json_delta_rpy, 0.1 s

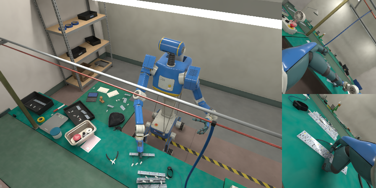R 758 66 750, 12 6 -99, 90 42 14, 12, tips 17 27 107, 18 66 107, 6 44 63. L 443 392 989, 58 -81 10, -81 -58 5, 96, tips 15 12 123, 21 -106 124, 4 -106 125. Base. Camera 1356 394 2045, -65 -36 -67, -48 88 0

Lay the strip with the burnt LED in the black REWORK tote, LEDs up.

{"right": {"position": {"x": -0.2, "y": 0.2, "z": 9.1}, "grip": 0.00}}
